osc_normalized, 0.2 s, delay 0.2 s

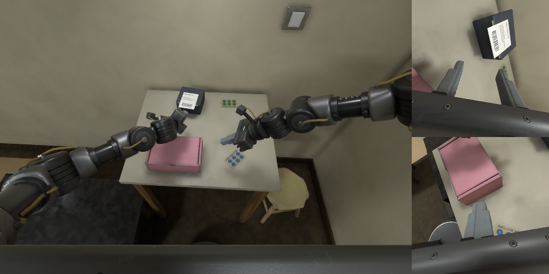R 522 -68 162, 15 69 -71, 95 -31 -10, 0. L 660 104 122, 75 -15 -64, 46 -58 67, 54. Base. Head 0 56. Camera 121 0 788, 56 0 -83, 0 -100 0

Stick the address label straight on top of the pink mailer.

[0.000, 0.000, 0.000, 0.000, 0.000, 0.000, 0.99, 0.121, -0.007, -0.013, -0.189, -0.031, 0.118, 0.02, 0.000, 0.000, 0.000, 0.000, 0.000]
